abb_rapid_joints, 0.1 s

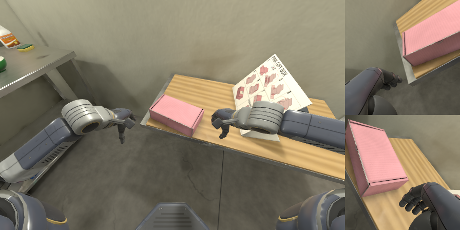R joints 67 97 -95 127 61 -60 60, 424 -196 914, 0 0 -100, 99 17 0, 56, tips 15 11 124, 21 82 126, 4 82 126, -12 83 122, -28 85 109. L joints 64 65 -78 126 49 -86 42, 426 185 914, 0 0 -100, -98 18 0, 96, tips 15 12 123, 21 -106 124, 4 -106 125, -13 -107 122, -28 -104 102. Torso joints 507. Base. Head 0 49. Camera 109 -4 1366, 66 0 -75, 0 -100 0
T_ROB_R: MoveAbsJ [67.2,96.9,-95.0,126.7,60.5,-59.8,60.2], vmax, fine, tool0;
T_ROB_R: g_MoveTo 56.0;
T_ROB_R: Set_thumb [14.9,11.3,124.3];
T_ROB_R: Set_index [21.0,82.3,125.5];
T_ROB_R: Set_middle [4.1,82.4,125.6];
T_ROB_R: Set_ring [-12.4,83.0,122.0];
T_ROB_R: Set_little [-27.6,84.5,109.4];
T_ROB_L: MoveAbsJ [63.9,65.2,-78.4,126.0,49.4,-86.1,41.6], vmax, fine, tool0;
T_ROB_L: g_MoveTo 96.0;
T_ROB_L: Set_thumb [15.0,11.9,123.1];
T_ROB_L: Set_index [20.9,-105.8,124.2];
T_ROB_L: Set_middle [3.7,-106.2,125.2];
T_ROB_L: Set_ring [-12.6,-106.7,121.8];
T_ROB_L: Set_little [-27.9,-104.5,102.2];
Set_torso [507.1];
Set_base [0.0,0.0,0.0];
Set_head [-0.1,48.8];

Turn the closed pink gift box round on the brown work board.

T_ROB_R: MoveAbsJ [66.9,97.0,-94.9,126.8,60.4,-60.1,60.6], vmax, fine, tool0;
T_ROB_R: g_MoveTo 56.4;
T_ROB_R: Set_thumb [14.8,12.3,124.4];
T_ROB_R: Set_index [20.6,82.0,125.9];
T_ROB_R: Set_middle [4.2,82.2,125.6];
T_ROB_R: Set_ring [-12.4,83.2,122.0];
T_ROB_R: Set_little [-27.5,84.5,109.4];
T_ROB_L: MoveAbsJ [64.3,65.1,-78.4,126.0,49.6,-85.9,41.2], vmax, fine, tool0;
T_ROB_L: Set_thumb [15.1,12.1,123.3];
T_ROB_L: Set_index [20.9,-105.8,124.4];
T_ROB_L: Set_middle [3.7,-106.4,125.2];
T_ROB_L: Set_ring [-12.5,-106.9,121.7];
T_ROB_L: Set_little [-27.7,-103.9,102.2];
Set_base [-1.3,-17.0,1.8];
